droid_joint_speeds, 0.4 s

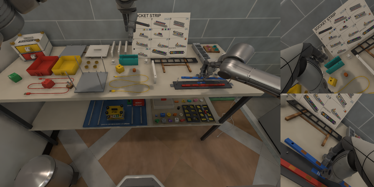R joints 38 72 -42 113 50 -64 51, 660 -396 905, 0 0 -100, 100 0 0, 6, tips 17 39 135, 25 62 136, 7 60 136, -11 47 60. L joints 100 41 -67 79 -108 84 -121, 696 16 1137, 0 0 -100, -100 0 0, 104, tips 9 10 133, 25 -112 135, 7 -113 135, -11 -113 131. Torso joints 672. Base. Camera 135 -4 1368, 66 -2 -75, -3 -100 0

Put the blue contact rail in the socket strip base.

[-0.05, -0.04, -0.02, -0.03, -0.07, 0.04, 0.01, 1.00, -0.004, -0.001, 0.001, 0.000, 0.000, 0.000, 0.000, 0.000, 0.000, 0.000, 0.000, 0.000, 0.00, 0.00, 0.00, 0.00, 0.00, 0.00, 0.00, 0.00, 0.000, 0.000, 0.000, 0.000, 0.000, 0.000, 0.000, 0.000, 0.000, 0.000, 0.000, 0.000, 0.000, 0.000, 0.000, 0.000]
